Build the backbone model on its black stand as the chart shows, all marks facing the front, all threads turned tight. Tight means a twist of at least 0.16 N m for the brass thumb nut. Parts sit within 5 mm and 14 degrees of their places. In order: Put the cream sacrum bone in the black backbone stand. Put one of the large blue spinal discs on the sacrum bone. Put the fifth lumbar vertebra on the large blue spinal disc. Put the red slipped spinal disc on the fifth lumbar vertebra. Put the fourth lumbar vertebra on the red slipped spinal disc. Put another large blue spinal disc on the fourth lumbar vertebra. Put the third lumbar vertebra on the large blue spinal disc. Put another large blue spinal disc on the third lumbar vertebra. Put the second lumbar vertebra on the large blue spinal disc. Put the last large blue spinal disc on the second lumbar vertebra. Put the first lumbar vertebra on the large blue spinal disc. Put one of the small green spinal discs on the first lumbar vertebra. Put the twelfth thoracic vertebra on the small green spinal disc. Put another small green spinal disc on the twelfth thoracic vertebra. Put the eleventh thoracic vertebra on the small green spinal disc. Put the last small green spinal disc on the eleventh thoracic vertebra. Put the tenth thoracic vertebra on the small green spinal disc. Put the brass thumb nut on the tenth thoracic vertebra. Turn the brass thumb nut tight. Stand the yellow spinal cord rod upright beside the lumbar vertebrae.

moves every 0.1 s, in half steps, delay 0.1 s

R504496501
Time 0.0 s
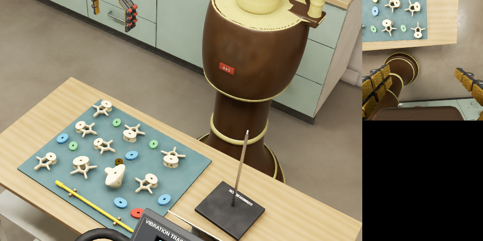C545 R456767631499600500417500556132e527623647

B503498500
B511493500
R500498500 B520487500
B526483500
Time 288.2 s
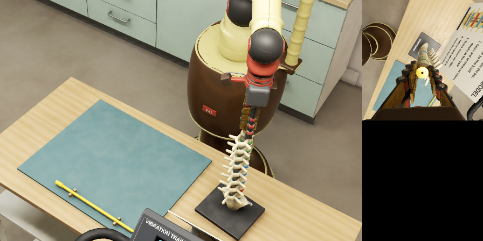C545 R559758504500600500475500403024e565664606

R497496505501614503500
R498496506501616503500
R498496506501616503500
R498496506499614502500
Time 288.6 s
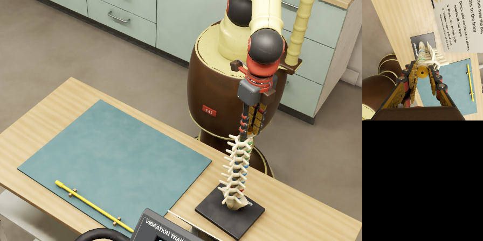C545 R559758504500600500414500450024e565664606

R498498506499614502500
R498498506499614502500
R498498506500616500500
R498498506500616500500
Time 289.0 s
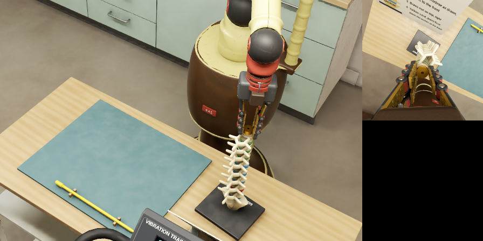C545 R559758504500600499401500516024e565664607

R500498507502614501500
R500498507502614501500
R501498506499614502500
R501498506499616502500
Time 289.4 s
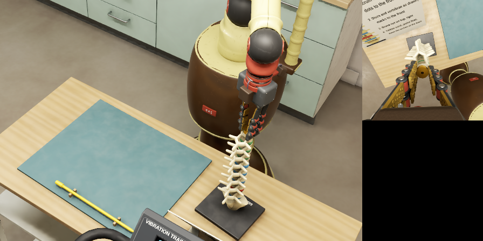C545 R559758504500600500443500582024e565664607

R501498506500614500500
R499498504500614500500
R499498504500614500500
R499498504500614500500
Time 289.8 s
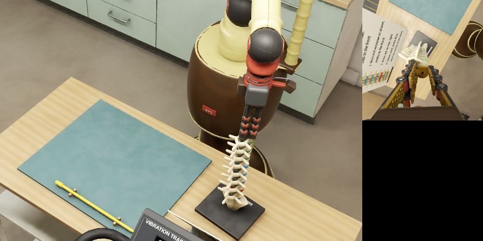C545 R559758504500600500519500598024e565664607

R499498504499614502500
R501498503499614502500
R499498504500590500500
R498498503500548500500
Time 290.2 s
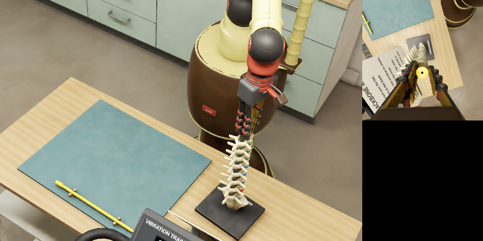C545 R559758504500600500583500556024e565664607

hold
hold
hold
R498496506500512500500
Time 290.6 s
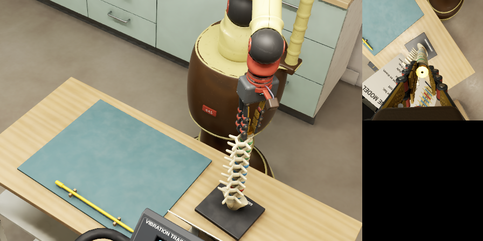C545 R559758504500600500593500537024e565664606

R498496506500522500500
R498496506502518501500
hold
hold
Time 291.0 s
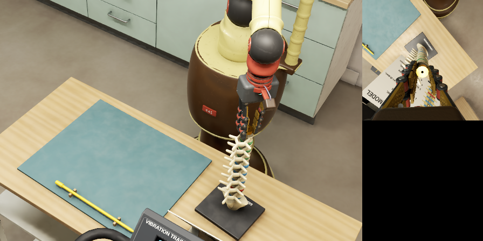C545 R559758504500600500596500527024e565664606

R498496506500500500513
hold
hold
hold
hold
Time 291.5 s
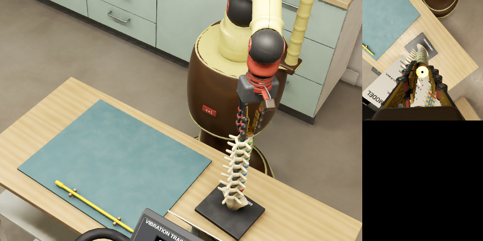C545 R559758504500600500596500527024e565664606

R498496506
hold
hold
R499498502500496500500
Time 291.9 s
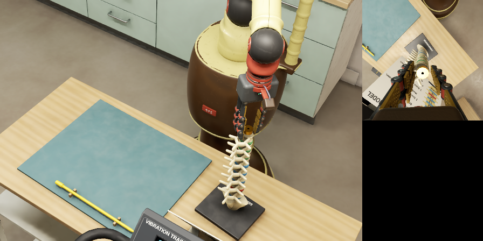C545 R559758504500600500596500527037e565664606

R499496502500472500500
R499496504500444500500
R499496504498428499500
R499496504498430499500
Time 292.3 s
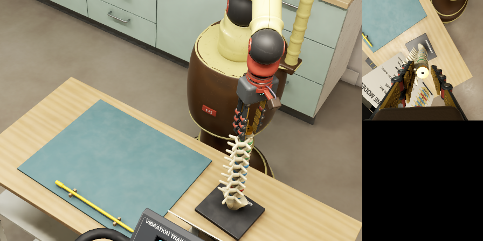C545 R559758504499600500586500550037e565664606

R498496503500454500500
hold
hold
R501496503500500500477
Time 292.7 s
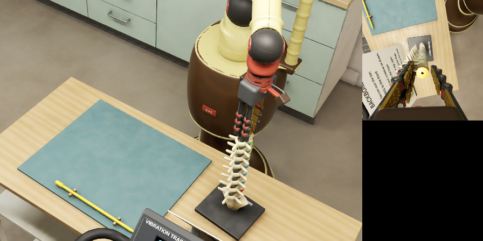C545 R559758504499600500570500572037e565664606

hold
hold
hold
hold
hold
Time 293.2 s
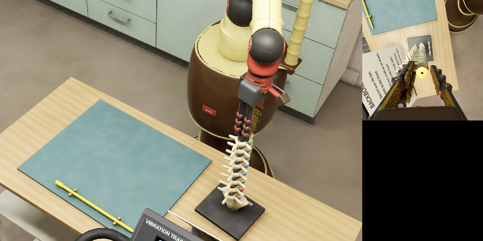C545 R559758504499600500570500572033e565664606

hold
hold
hold
hold
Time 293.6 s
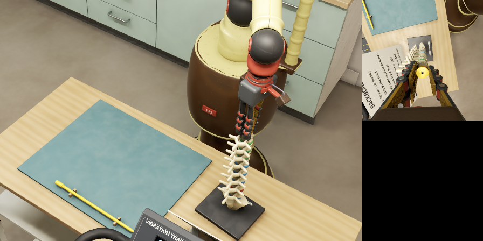C545 R559758504499600500570500572024e565664606

R499496504500504500500
R499496504500520500500
R499496504500534500500
R499496504500530500500
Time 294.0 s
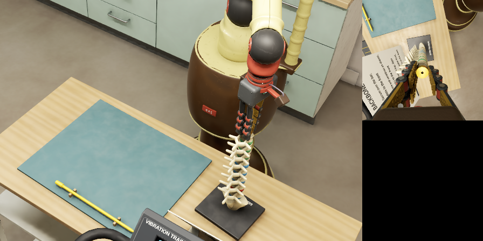C545 R559758504500600500575500566024e565664606

hold
hold
hold
R498496503500530500500
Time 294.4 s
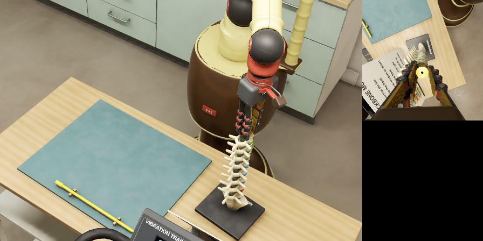C545 R559758504500600500581500558024e565664606

R498496503500554500500
R498496503500546500500
hold
hold
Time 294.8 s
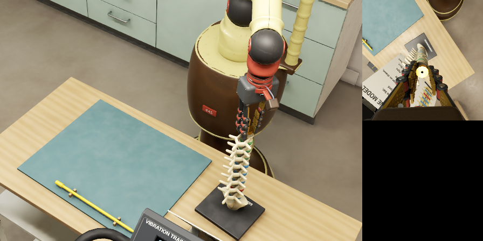C545 R559758504500600500593500536024e565664606

hold
R498496506499522502500
R498496506499538502500
R498496506500530500500
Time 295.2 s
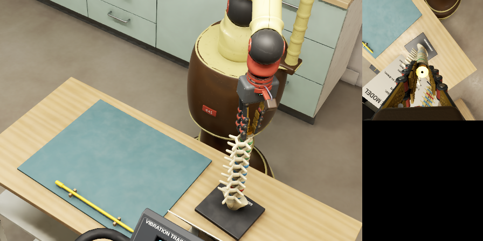C545 R559758504500600500596500527024e565664606

hold
R497496508500504500500
hold
hold
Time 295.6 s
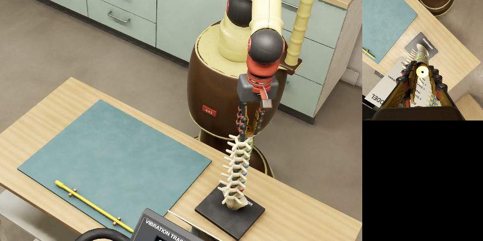C545 R559758504500600499598500519023e565664607

R497496508502500501514
hold
hold
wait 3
R502498501
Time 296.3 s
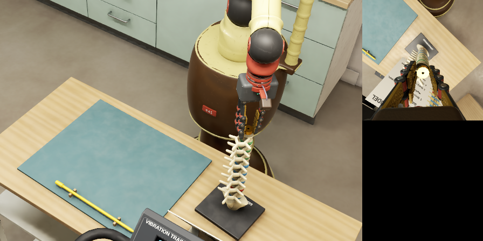C545 R559758505500600500598500518031e565664607

hold
hold
hold
hold
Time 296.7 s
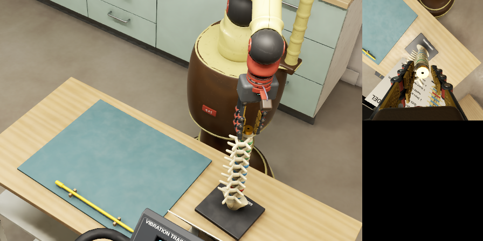C545 R559758504500600500598500519038e565664606

hold
hold
hold
R501494503
R499482504
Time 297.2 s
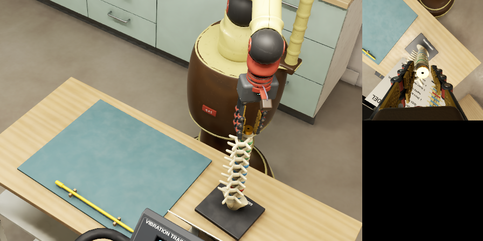C545 R559758504500600500598500519038e565664606

R498468503
R488454504
R472452506500498500500
R441466510500492500500
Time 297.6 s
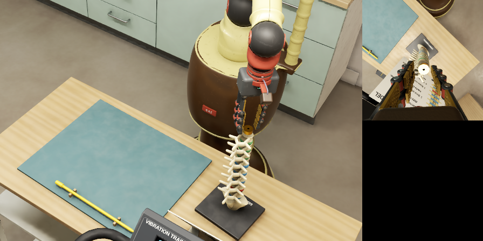C545 R558752504500600500598500519038e565663607

R413486513501488498500
R393502514501486498500
R386512514500486500494
R388522515499484502500
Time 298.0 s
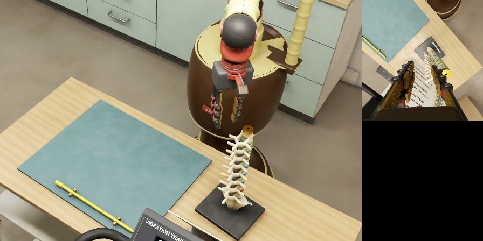C545 R537751506501600500596499528038e558663608

R391530517499484502500
R394542517500484500500
R395550515502484501500
R399558513501484503500
